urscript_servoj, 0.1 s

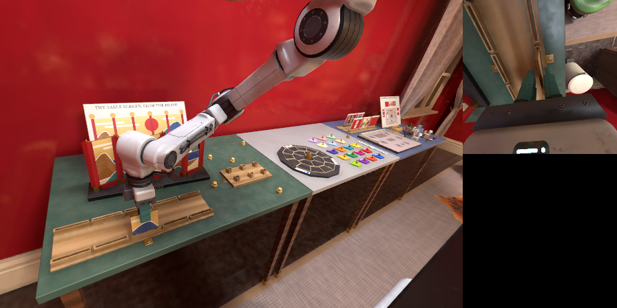R joints -6 49 -114 109 44 -86 35, 481 381 82, 0 0 -100, -100 -2 0, 20. Torso joints 600. Base. Camera -22 456 570, 72 -51 -47, -52 -85 13
servoj([-0.1106, 0.8607, -1.9816, 1.8941, 0.7735, -1.4954, 0.6062])
rq_move(201)
set_torso([0.600])
set_base([0.000, 0.000, 0.0000])

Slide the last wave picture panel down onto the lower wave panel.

servoj([-0.1070, 0.8602, -1.9857, 1.9029, 0.7667, -1.4982, 0.6118])
set_base([0.000, 0.000, -0.0001])
